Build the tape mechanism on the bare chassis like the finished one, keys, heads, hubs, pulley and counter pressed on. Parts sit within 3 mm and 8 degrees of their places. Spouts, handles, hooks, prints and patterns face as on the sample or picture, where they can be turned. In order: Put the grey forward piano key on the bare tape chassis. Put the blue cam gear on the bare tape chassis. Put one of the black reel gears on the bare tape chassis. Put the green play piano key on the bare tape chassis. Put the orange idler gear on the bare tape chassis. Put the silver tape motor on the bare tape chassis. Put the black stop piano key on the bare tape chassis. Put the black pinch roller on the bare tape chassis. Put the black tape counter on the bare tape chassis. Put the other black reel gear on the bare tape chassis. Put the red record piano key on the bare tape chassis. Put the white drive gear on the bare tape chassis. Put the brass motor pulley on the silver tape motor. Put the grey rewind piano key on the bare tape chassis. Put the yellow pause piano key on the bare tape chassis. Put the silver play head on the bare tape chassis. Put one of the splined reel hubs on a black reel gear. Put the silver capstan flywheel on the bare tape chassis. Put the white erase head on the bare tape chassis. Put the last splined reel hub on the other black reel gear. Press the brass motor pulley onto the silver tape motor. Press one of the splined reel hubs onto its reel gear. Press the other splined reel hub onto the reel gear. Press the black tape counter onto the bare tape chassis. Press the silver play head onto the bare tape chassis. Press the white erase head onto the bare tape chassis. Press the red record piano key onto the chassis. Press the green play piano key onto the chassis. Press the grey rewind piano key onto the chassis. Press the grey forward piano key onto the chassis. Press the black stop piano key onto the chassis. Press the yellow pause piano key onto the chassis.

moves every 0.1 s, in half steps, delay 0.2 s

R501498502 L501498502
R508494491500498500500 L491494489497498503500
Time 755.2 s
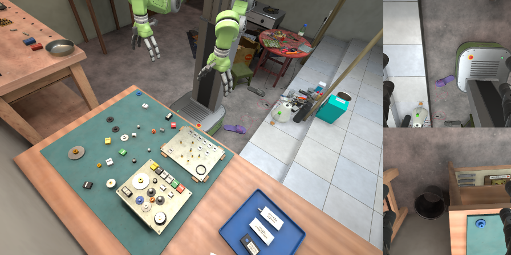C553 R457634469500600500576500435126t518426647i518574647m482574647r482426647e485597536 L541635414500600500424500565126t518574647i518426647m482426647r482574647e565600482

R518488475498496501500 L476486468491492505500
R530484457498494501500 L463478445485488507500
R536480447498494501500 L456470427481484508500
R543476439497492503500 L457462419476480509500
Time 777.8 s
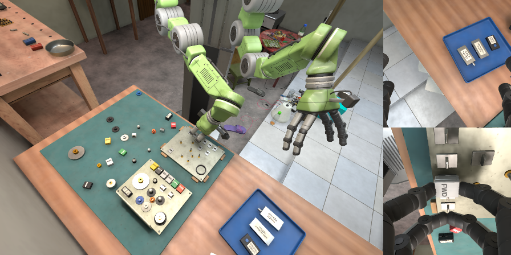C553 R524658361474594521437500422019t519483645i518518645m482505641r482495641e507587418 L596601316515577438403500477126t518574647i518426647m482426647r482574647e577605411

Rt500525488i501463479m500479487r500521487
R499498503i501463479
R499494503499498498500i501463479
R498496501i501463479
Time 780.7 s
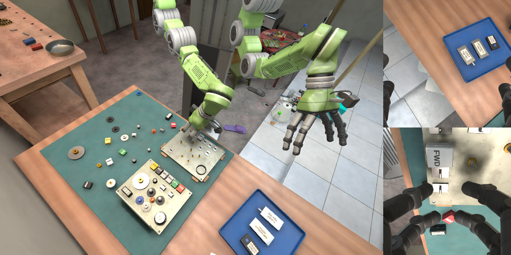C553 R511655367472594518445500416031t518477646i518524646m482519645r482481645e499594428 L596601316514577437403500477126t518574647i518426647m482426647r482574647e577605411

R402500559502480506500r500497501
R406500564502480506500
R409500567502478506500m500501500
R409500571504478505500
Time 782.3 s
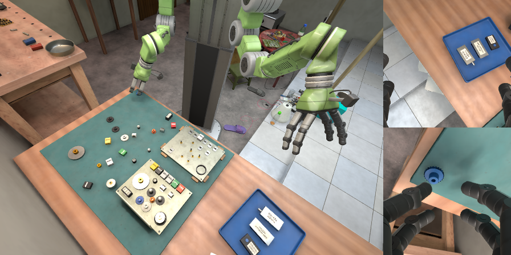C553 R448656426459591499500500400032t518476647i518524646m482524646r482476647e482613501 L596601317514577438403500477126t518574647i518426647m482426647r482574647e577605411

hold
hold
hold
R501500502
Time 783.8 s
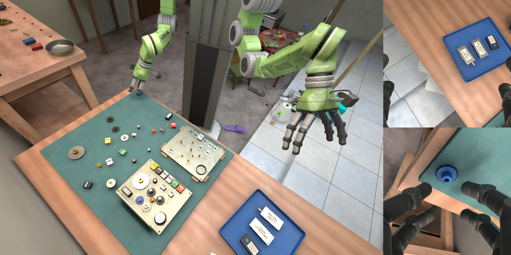C553 R447659427458591499502500400032t518476647i518524646m482524646r482476647e483615503 L596601316514577438403500477126t518574647i518426647m482426647r482574647e577605411

R501514502
hold
hold
hold
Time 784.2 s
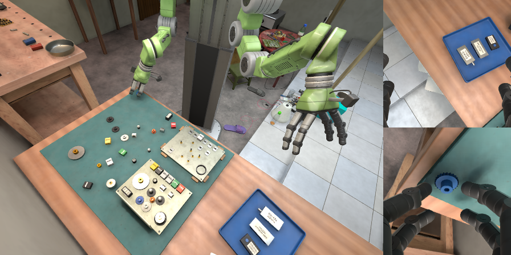C553 R447662427458591500502500400032t518476647i518524646m482524646r482476647e483616503 L596601316515577438403500477126t518574647i518426647m482426647r482574647e577605411

hold
Rt500503500i500498500m500498500r500503500
Rt500505500i500495500m500496500r500505500
Rt500505500m500496500r500505500
Rt500505500i500495500m500496500r500505500
Rt500505500i500495500m500496500r500505500
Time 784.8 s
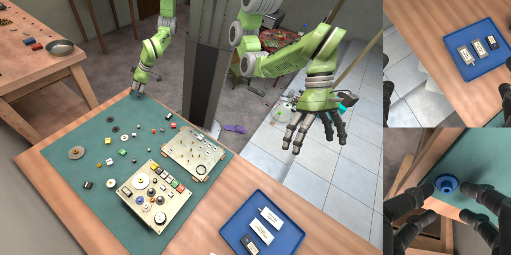C553 R447662427458591499502500400024t518480647i518520646m482521646r482480647e483616503 L596601316515577438403500477126t518574647i518426647m482426647r482574647e577605411

Rt500505500i500495500m500496500r500505500
Rt500505500i500495500m500496500r500505500
Rt500505500i500495500m500496500r500505500
Rt500501500i500499500m500496500r500505500
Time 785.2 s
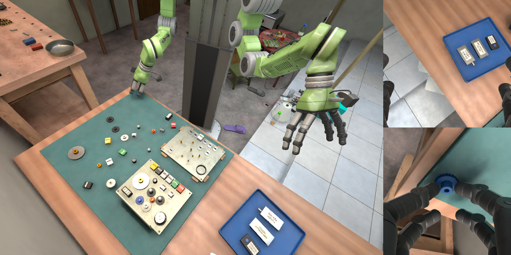C553 R447662427458591499502500400013t518486647i518515647m482517646r482486647e483616503 L596601316515577438403500477126t518574647i518426647m482426647r482574647e577605411

Ri500500499m500496500
Ri500500499m500496500
Rt500505498i500493498m500496499r500504498
Rt500511496i500484494m500488495r500513494
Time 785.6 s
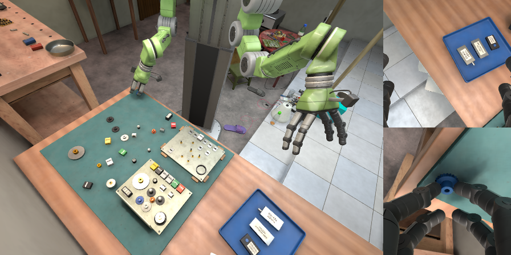C553 R447662427458591499502500400013t518487647i518516647m482512646r482490647e483616503 L596601316515577438403500477126t518574647i518426647m482426647r482574647e577605411

Rt500517492i500475489m500481490r500521489
R500498500t500518491i500473487m500482490r500519489
R501484497r500517490
R507470489
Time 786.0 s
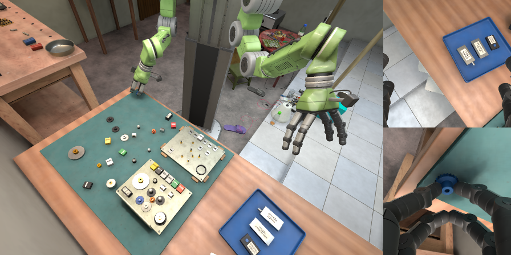C553 R447662427458591499502500400011t518488646i518515647m482507644r482496644e483616503 L596601316515577438403500477126t518574647i518426647m482426647r482574647e577605411

R520464467
R537468442
R549476423
R552484415
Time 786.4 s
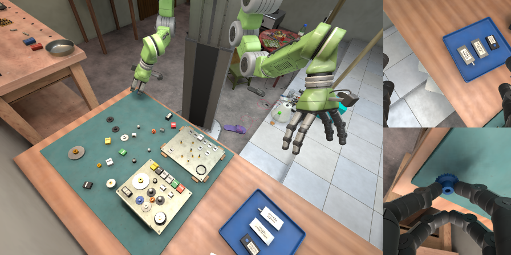C553 R451656421458591499502500400011t518488646i518516647m482507644r482496644e480615496 L596601317515577438403500477126t518574647i518426647m482426647r482574647e577605411

R556492414
R556494414
R556496414497500499500
R556496414
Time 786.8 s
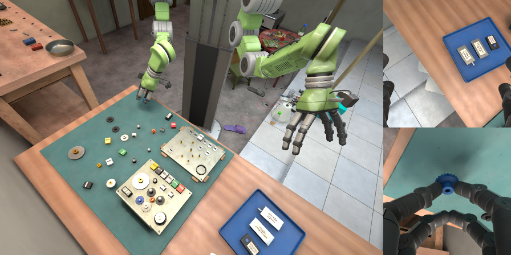C553 R462654403457590500502501400011t518488646i518516647m482507644r482496644e479613477 L596601316515577438403500477126t518574647i518426647m482426647r482574647e577605411

R556496414
R554496415
R556498414
R556498414
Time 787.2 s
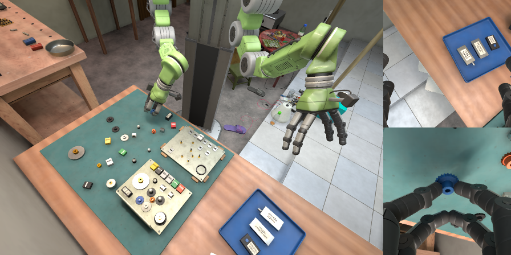C553 R474653384457590500501500400011t518488646i518516647m482507644r482496644e484610459 L596601316515577438403500477126t518574647i518426647m482426647r482574647e577605412

R555496412
R554496413
R554498413
R554498415
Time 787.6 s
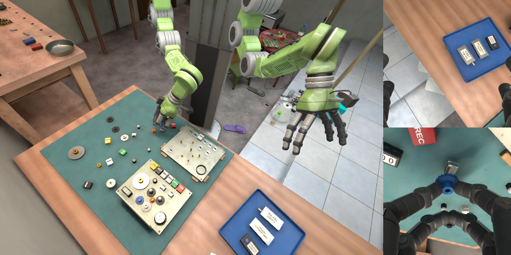C553 R485652366457590500501501400011t518488646i518516647m482507644r482496644e490605440 L596601316515577438403500477126t518574647i518426647m482426647r482574647e577605412

R554498415
R552498415
R549498418
R543498429
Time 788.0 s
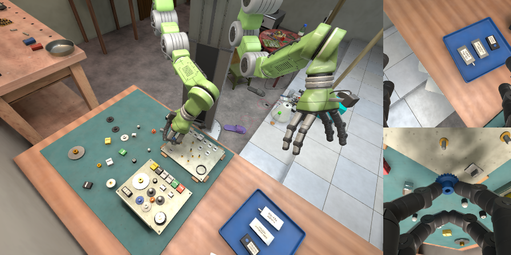C553 R497652348457590500501501400011t518488646i518516647m482507644r482496644e498596421 L596601316515577438403500477126t518574647i518426647m482426647r482574647e577605412

R527504452
R515512476
hold
R498504501
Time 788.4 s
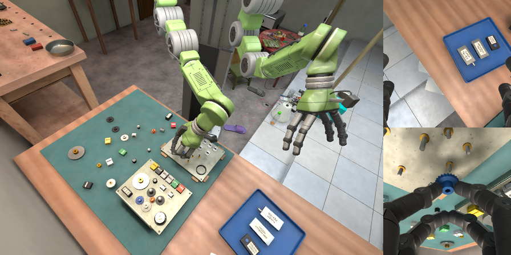C553 R504653337457590500501500400011t518488646i518516647m482507644r482496644e504588410 L596601316515577438403500477126t518574647i518426647m482426647r482574647e577605412

hold
hold
hold
hold
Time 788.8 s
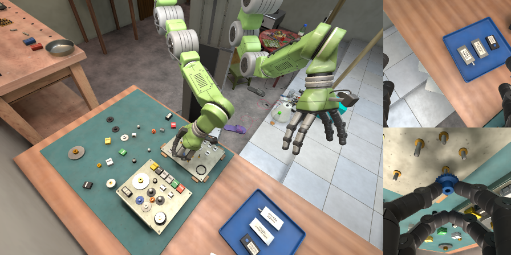C553 R504654337458591499502500400011t518488646i518516647m482507644r482496644e504588410 L596601316515577438403500477126t518574647i518426647m482426647r482574647e577605412

hold
R497498503
hold
hold
hold
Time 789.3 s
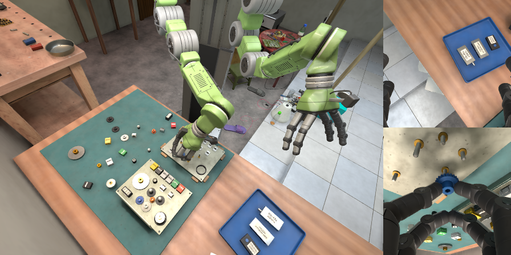C553 R504654336458591499502500400011t518488646i518516647m482507644r482496644e504589410 L596601316514577438403500477126t518574647i518426647m482426647r482574647e577605412

R502502506
R505506509
R503508509
R499508504
R497508503
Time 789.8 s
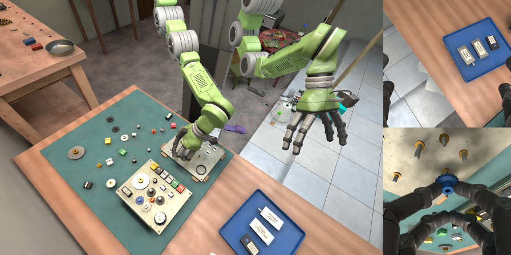C553 R504655337458591499502500400011t518488646i518516647m482507644r482496644e504589410 L596601316514577438403500477126t518574647i518426647m482426647r482574647e577605412

R499510503
R499510504
R499508504
R497506503
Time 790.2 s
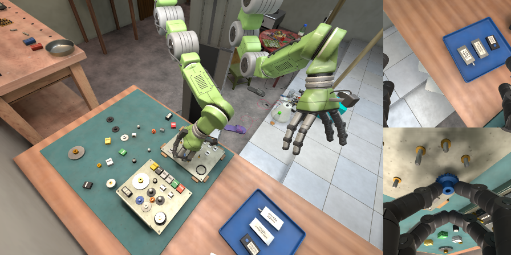C553 R504657337458591499502500400011t518488646i518516647m482507644r482496644e504590410 L596601316514577438403500477126t518574647i518426647m482426647r482574647e577605412

hold
R499500503
hold
hold
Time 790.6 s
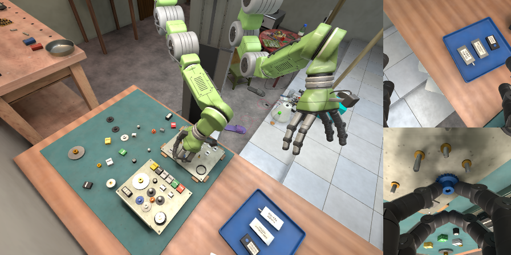C553 R504658337458591499502500400011t518488646i518516647m482507644r482496644e504590410 L596601316514577438403500477126t518574647i518426647m482426647r482574647e577605412

hold
Rt500515493i500475488m500486492r500514492
Rt500506497i500486494m500496498r500502498
Rt500496499i500499498m500508501r500489502
Rt500492500i500504499m500512502r500485503
Rt500492501i500505500
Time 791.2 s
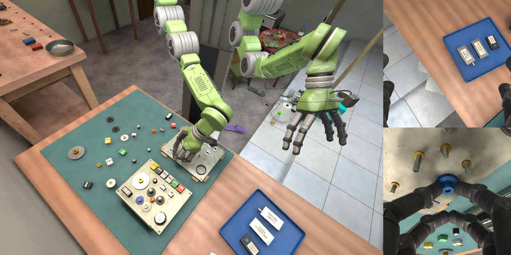C553 R504658337458591499502500400012t518487646i518515647m482508644r482494644e504590410 L596601316514577438403500477126t518574647i518426647m482426647r482574647e577605412

Rm500507502
Rt500499500i500502500
hold
R496490506r500499500
